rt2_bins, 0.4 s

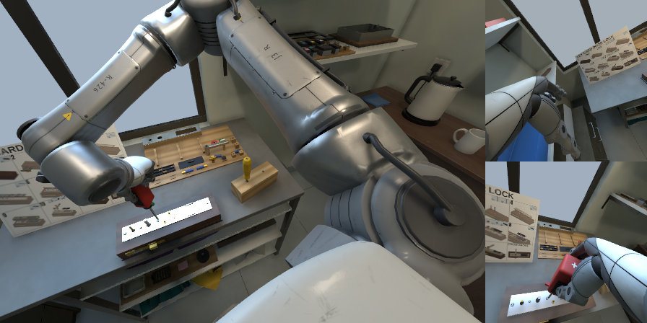R 526 -20 241, 14 15 -98, 70 -72 0, 35, tips 14 23 134, 25 74 136, 8 75 135, -12 46 60. L 404 514 466, 0 0 -100, -100 0 0, 104, tips 9 10 133, 25 -112 135, 7 -113 135, -11 -113 131. Base. Head -39 46. Camera 116 -48 662, 54 -44 -72, -63 -78 0

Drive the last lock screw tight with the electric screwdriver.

0 128 128 128 128 128 128 205 128 128 128 128 129 129 128 128 128 128 128 128 128 128 128 128 128 128 0 128 128 128 128 128 128 128 128 128 128 128 128 128 128 128 128 128
